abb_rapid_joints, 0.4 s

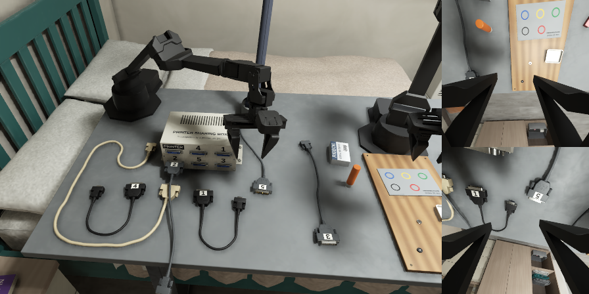R joints 64 49 31 -17 91 38, 370 37 143, 34 1 -94, -40 91 -13, 66. L joints 10 -9 102 -1 88 14, 363 420 216, -1 1 -100, -8 100 2, 50. Camera 908 94 676, -71 -18 -69, -24 97 0
T_ROB_R: MoveAbsJ [64.4,48.9,30.6,-17.4,91.2,37.5], vmax, fine, tool0;
T_ROB_R: g_MoveTo 66.0;
T_ROB_L: MoveAbsJ [9.8,-9.5,102.2,-0.7,87.9,14.3], vmax, fine, tool0;
T_ROB_L: g_MoveTo 49.7;

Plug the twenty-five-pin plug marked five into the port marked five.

T_ROB_R: MoveAbsJ [69.1,52.5,32.5,-22.8,84.4,64.5], vmax, fine, tool0;
T_ROB_R: g_MoveTo 65.9;
T_ROB_L: g_MoveTo 49.4;
